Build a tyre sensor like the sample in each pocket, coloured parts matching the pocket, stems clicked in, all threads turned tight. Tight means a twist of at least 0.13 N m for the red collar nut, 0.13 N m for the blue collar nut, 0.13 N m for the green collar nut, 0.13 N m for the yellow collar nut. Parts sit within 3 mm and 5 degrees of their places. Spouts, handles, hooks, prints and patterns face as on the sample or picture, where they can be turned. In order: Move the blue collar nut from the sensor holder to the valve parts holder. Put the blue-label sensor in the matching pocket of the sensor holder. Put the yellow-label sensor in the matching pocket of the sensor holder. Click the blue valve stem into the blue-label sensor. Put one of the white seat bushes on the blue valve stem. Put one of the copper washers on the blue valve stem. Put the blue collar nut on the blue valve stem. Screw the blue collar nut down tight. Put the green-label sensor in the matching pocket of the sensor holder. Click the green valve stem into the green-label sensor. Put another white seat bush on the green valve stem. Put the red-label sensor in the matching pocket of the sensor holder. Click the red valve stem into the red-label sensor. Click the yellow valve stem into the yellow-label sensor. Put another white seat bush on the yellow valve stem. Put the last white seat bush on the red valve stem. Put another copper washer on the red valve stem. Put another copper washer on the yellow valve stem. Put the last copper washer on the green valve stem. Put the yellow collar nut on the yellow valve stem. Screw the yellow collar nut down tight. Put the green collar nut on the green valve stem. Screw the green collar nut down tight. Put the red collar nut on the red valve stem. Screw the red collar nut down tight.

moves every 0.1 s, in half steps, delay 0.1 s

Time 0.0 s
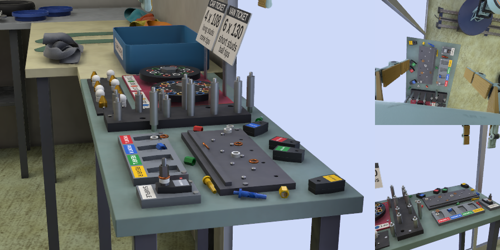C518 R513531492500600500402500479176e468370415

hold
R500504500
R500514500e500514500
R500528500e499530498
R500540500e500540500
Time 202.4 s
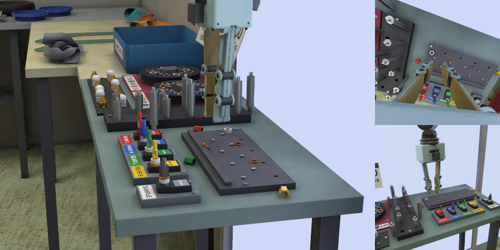C518 R524587550498600498544499410030e482446460

R519514531505484496500
R507512515506492498500
R504504505
hold
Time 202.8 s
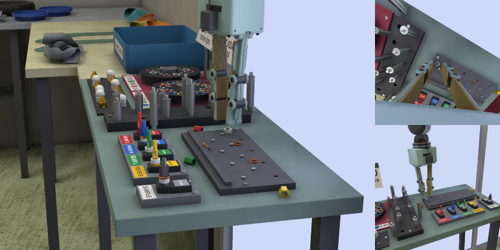C518 R527590556499600499553500415030e483449463

R498500501
hold
hold
hold
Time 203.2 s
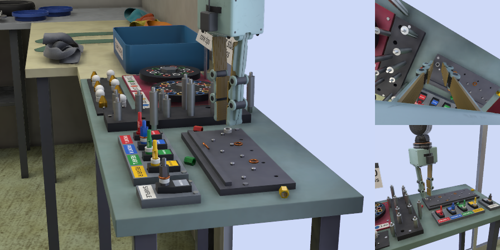C518 R527590556500600500553500415030e483449462

R500504500500498500500
R500508500499494498500
R501512502499494498500
R501516502500494500500
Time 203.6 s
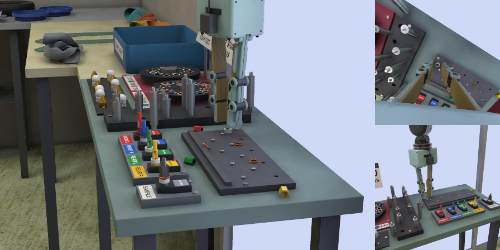C518 R527592556501600500556500417030e483450463

R500518500
R500518500500498500500
R500514500
R500510500
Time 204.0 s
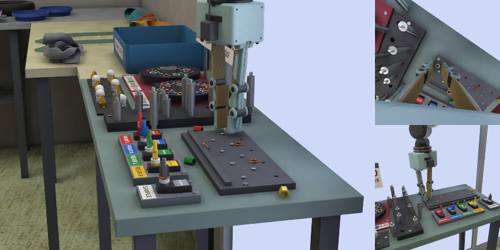C518 R527596556500600500558500418030e483451464

hold
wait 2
R500500500500500500482
hold
hold
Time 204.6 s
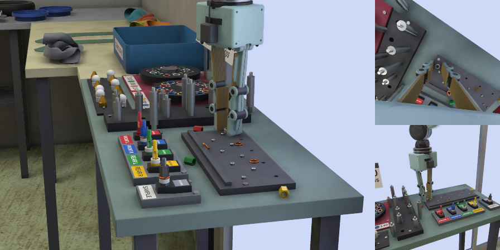C518 R527596556500600500558500418030e483451464

hold
hold
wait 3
R497492500
R490482498
